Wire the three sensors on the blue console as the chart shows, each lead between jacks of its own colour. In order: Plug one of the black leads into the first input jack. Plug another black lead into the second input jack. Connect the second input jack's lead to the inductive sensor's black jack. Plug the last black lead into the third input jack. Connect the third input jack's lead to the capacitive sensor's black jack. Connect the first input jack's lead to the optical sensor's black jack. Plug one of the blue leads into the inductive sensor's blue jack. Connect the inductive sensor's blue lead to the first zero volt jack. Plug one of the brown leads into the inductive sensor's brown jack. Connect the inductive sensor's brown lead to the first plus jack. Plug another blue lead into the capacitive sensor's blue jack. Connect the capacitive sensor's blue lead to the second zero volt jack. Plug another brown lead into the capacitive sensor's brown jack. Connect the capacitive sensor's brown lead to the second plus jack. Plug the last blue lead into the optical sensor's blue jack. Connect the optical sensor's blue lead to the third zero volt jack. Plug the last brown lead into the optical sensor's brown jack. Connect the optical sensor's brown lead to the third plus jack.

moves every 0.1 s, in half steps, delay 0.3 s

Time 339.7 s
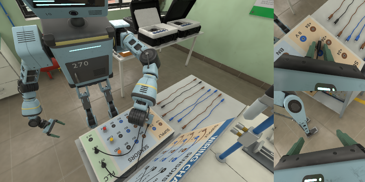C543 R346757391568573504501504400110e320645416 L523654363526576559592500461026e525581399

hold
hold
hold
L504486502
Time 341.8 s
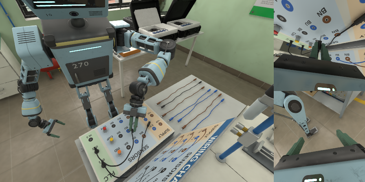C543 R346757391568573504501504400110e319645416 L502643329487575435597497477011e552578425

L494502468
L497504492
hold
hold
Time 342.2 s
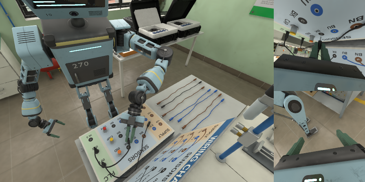C543 R346757391568573504501505400110e320645416 L498645315483564425597500478011e547587419

hold
hold
L500512498
L502520496
L502520496
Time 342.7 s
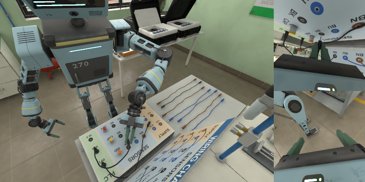C543 R346757391568573504501504400110e320645416 L499645315483564425598500478011e547587419

L500514498
L500510500
hold
hold
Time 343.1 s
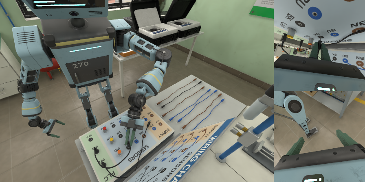C543 R346757391568573504501504400110e320645416 L499648315483564425598500478011e546590419

hold
L500512500
L500522500
L500530500
L500532500
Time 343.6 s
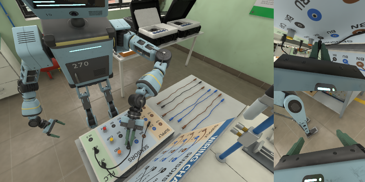C543 R346757391568573504501504400110e320645416 L499649315483564425598500478011e546590419

L500532500
L500522500
L500512502
L500502502
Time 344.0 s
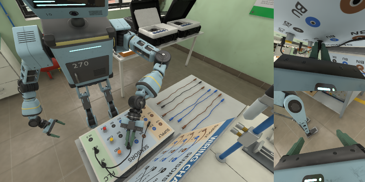C543 R346757391568573504501504400110e320645416 L499652315483563424598499478011e546593419

hold
L500500502
hold
hold
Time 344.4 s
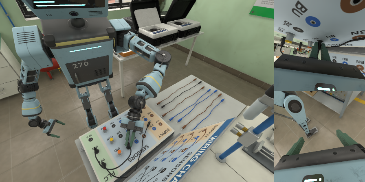C543 R346757391568573504501505400110e320645416 L499652314483564425598500478011e546593419

L500500502502500500517
hold
hold
hold
L500498502
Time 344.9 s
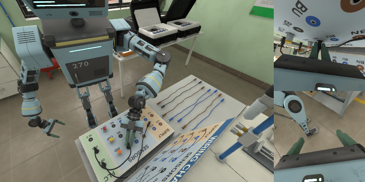C543 R346757391568573504501504400110e320645416 L499652315483564425598500478020e546592419

L505486518e513486513
L513470539500498502500e526478532
L529462562505490516500e542476559
L546464579510482531512e550480583
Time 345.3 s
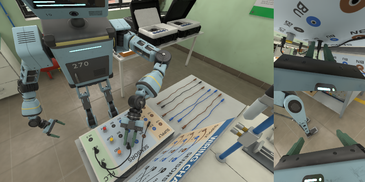C543 R346757391568573504501505400110e320645416 L499650316483564425598500478028e547591420

L554476580513474543500e549484591
L556480576518468553500
L553490570522466557500
L551488563522466555500
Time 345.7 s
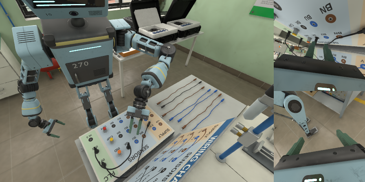C543 R346757391568573504501504400110e320645416 L506643330481565427598516488035e554587431

L547490561524466554500
L546490557524466554500
L544490555526464552500
L544490555528464552500
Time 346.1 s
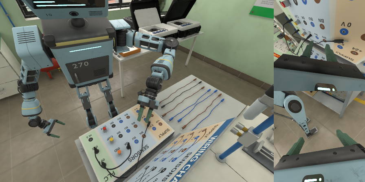C543 R346757391568573504501504400110e319645416 L519640346471567432579557521040e563584453

L542490555530466552500
L542492555532466550500
L542492553532466548500
L542494555534466548500e499488542
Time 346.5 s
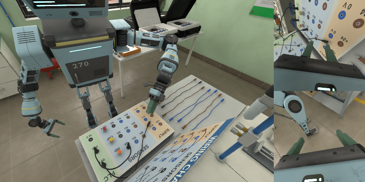C543 R346757391568573504501504400110e320645416 L529638358462567436543574552040e564584467

L544498557536466548500
L544502557536466548500
L546510559537464545500
L546518559539466543500
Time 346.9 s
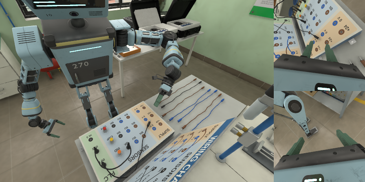C543 R346757391568573504501505400110e319645416 L537637369454567441505568573040e564582475

L546530559541466541500
L546542559541466541500
L542558553541470537500
L533570542536474531500
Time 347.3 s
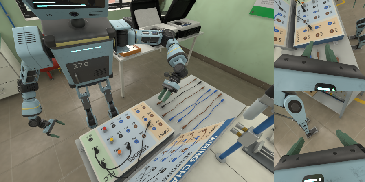C543 R346757391568573504501504400110e319645416 L547640382446566447465539585040e563582483

L518568525524482520500
L507556510
L502532502502498502500
hold
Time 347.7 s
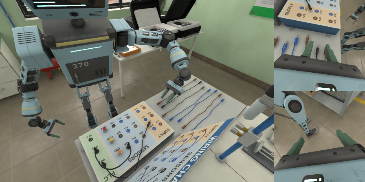C543 R346757391568573504501505400110e319645416 L556653392440565453440503580040e563585484

hold
hold
L498520494500502498486
L497538490e502510474
L497544492498502500500
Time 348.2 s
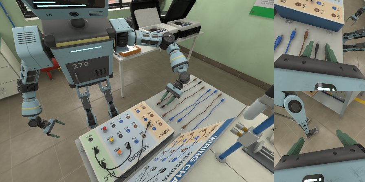C543 R346757391568573504501504400110e319645416 L556659393439564454439500579040e563587481

L500536496
L500526502
L500512500
hold
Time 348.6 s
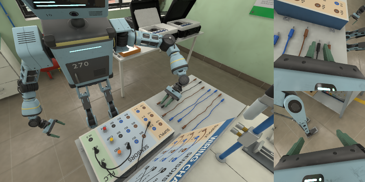C543 R346757391568573504501504400110e319645416 L556666391439564454440500580026e563590477

hold
L502508500502500498473
hold
hold
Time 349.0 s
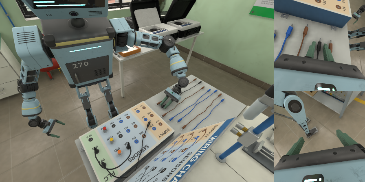C543 R346757391568573504501504400110e319645416 L555667391439564454440501580026e563591476

hold
hold
hold
hold
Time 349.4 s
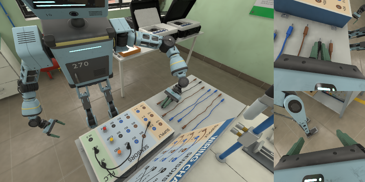C543 R346757391568573504501504400110e319645416 L556667391439564454440501580011e563591476

hold
L498482500
L496454500500500498500
L484420497491506491500
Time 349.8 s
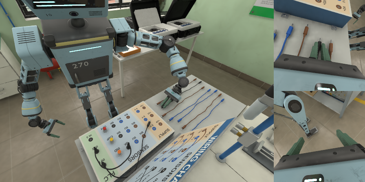C543 R346757391568573504501504400110e319645416 L556667391439564454440501580011e563591476

L466402496485512483500
L441396494478518476500
L421404488474522470500
L406418475471526464500
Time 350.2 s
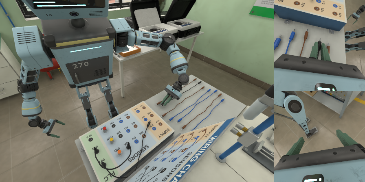C543 R346757391568573504501504400110e319645416 L553656391441566453443507582011e563585484

L399432459471528460500
L396450443471530456500e511484461
L397466433471532454500
L398472427472534452500
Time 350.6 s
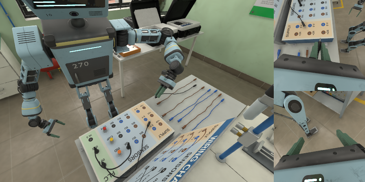C543 R346756391568573504501504400110e319645416 L538638388449569450459532585011e561581491

L398476427474534450500
L398476427474534448500
L403476429476536448500
L404476427480536447500e471470354
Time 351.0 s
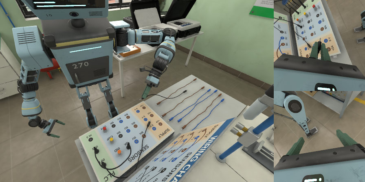C543 R346757391568573504501504400110e319645416 L516629375461574445495558581011e564578477

L402476427482536445500e451462345
L402480425484536447500e433458350
L402484425488536447500e417458358
L409484430490532451500e407456376
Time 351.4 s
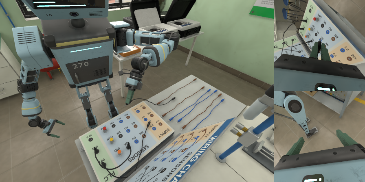C543 R346756391568573504501504400110e319645416 L494624359475577441540564566011e561574446

L417488440493528458500e409460402
L430490447496524466500e418468426
L443494456496520472500e428478443
L449492462496516476500e435480455
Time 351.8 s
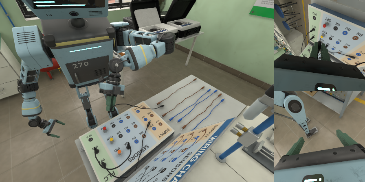C543 R346757391568573504501505400110e320645416 L472620343490578438577546545011e544564416

L453492465499514480500e439486462
L455494465501512480500e439488466
L455492465499512482500e438484470
L456496467499512482500
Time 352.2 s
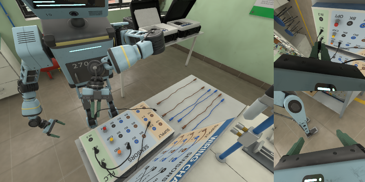C543 R346757391568573504501505400110e319645416 L457618332498577436592526529011e524558400

L456500467499512482500
L458508469501510484500
L464524473501510486500
L483550485499510486500
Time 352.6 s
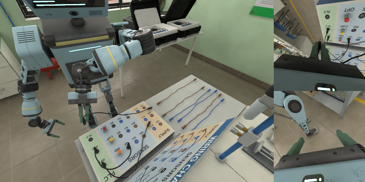C543 R346757391568573504501505400110e320645416 L449617325503577436597514522011e513556395

L502576500499508488500e483532487
L521590517500504494500e506538494
L532594526e522544498
L530578522e522540500
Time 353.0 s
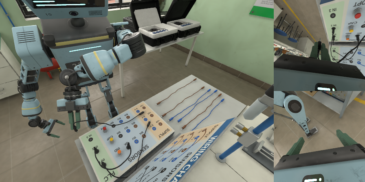C543 R346757391568573504501505400110e320645416 L442623320507577436599502514011e503559391

L521558517e514530501
L509528509e508514501
hold
hold
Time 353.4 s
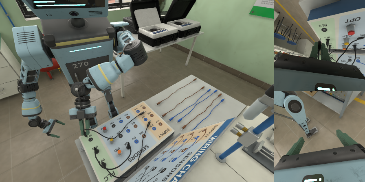C543 R346757391568573504501505400110e320645416 L448643324508576436599500512011e506569390

hold
hold
hold
hold
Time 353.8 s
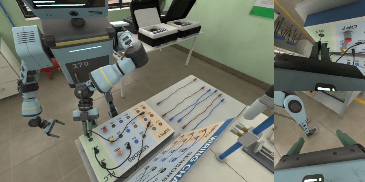C543 R346757391568573504501504400110e320645416 L448645325508576436599500512011e507570390

hold
L504512500
L504522500
L504522500
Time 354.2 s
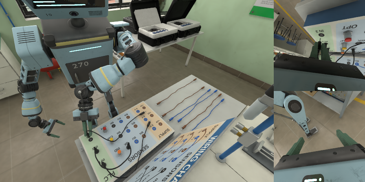C543 R346757391568573504501505400110e320645416 L448645325508576436599500512011e507570390

L500516500
L500510502
hold
hold
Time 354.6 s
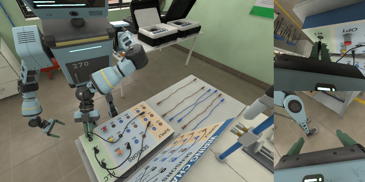C543 R346757391568573504501505400110e320645416 L449648324508576436599500512011e507572390

hold
hold
L502512500
L502522500
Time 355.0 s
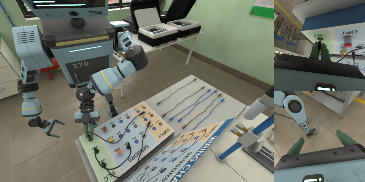C543 R346757391568573504501505400110e320645416 L449649325508576436599500512011e507573390

L502528500
L502528500
L502528500
hold
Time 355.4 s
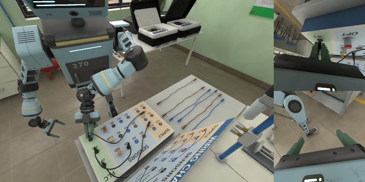C543 R346757391568573504501504400110e320645416 L449651325508576435599500512011e507574390

L502510500
L502500500e496490498
L502498500
hold
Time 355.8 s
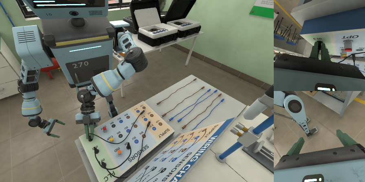C543 R346757391568573504501504400110e320645416 L449652325508575434599500512011e506576389

hold
L502498500500500498517
hold
hold
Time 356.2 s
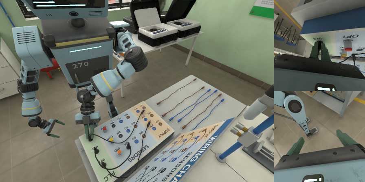C543 R346757391568573504501505400110e319645416 L449652325508576436599500512011e506575389

hold
L498496502
L497482516
L504464532504500500500
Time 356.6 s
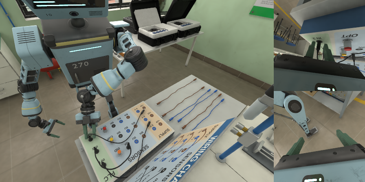C543 R346757391568573504501504400110e319645416 L449652325509576436599499512028e506574389

L534452550514502493500
L567452561527506486512e550428530
L591462562543510479500
L601472559556512474500
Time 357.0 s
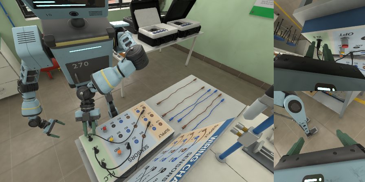C543 R346757391568573504501504400110e319645416 L449648328509577436599499512028e508571390

L598480555562514475500
L596482551565516479500
L592484551565518483500e517490513
L590486552567518485500
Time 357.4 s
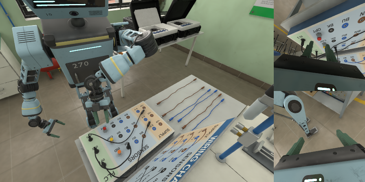C543 R346757391568573504501504400110e320645416 L467640341518590460598482503040e518557397

L590488552567518489500
L590492550568516493500
L596494553568514497500e508524497
L598496555566514499500e508526497
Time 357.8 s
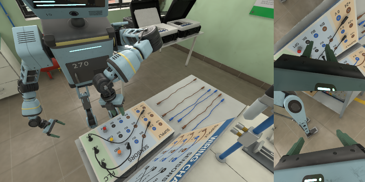C543 R346757391568573504501504400110e320645416 L487636352528596502594473479040e523555401

L592514549560512502500e508542495
L579536542552508504500e503556490
L548552527534504504500
L519550511
